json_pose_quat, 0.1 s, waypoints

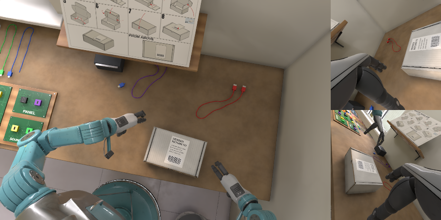R 508 -159 172, 6 23 -97, 25 94 24, 96, tips 15 -11 123, 21 103 125, 4 105 125. L 407 224 163, 5 -1 -100, -98 18 -5, 96, tips 15 12 123, 21 -102 126, 4 -105 125. Base. Camera 367 -3 1286, 16 16 -98, 71 -70 0
{"right": {"position": [0.508, -0.159, 0.172], "rotation": [0.016, 0.129, 0.984, 0.120], "gripper": 0.096, "thumb": [0.015, -0.011, 0.123], "index": [0.021, 0.103, 0.125], "middle": [0.004, 0.105, 0.125]}, "left": {"position": [0.407, 0.224, 0.163], "rotation": [0.018, -0.638, 0.769, -0.020], "gripper": 0.096, "thumb": [0.015, 0.012, 0.123], "index": [0.021, -0.102, 0.126], "middle": [0.004, -0.105, 0.125]}, "base": [0.000, 0.000, 0.000]}

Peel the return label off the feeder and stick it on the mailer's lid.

{"done": true}
